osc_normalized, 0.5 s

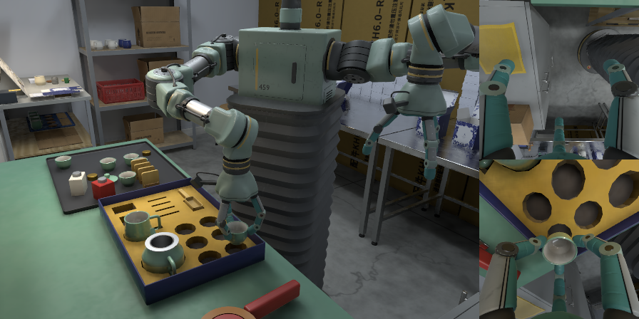R 503 76 980, 0 0 -100, -99 14 0, 47, tips 0 -30 146, 27 16 146, -28 17 146. L 376 405 1180, 0 0 -100, 0 -100 0, 142, tips 0 82 147, 71 -41 147, -71 -41 147. Base. Camera 1157 428 1456, -82 -43 -38, -47 88 0

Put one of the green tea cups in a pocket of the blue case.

[0.001, 0.003, -0.192, 0.000, 0.000, 0.000, 0.55, 0.000, 0.000, 0.000, 0.000, 0.000, 0.000, 0.000, 0.000, 0.000, 0.000, 0.000, 0.000, 0.000, 0.000, 0.000, -1.00, 0.000, 0.000, 0.000, 0.000, 0.000, 0.000, 0.000, 0.000, 0.000, 0.000, 0.000, 0.000]
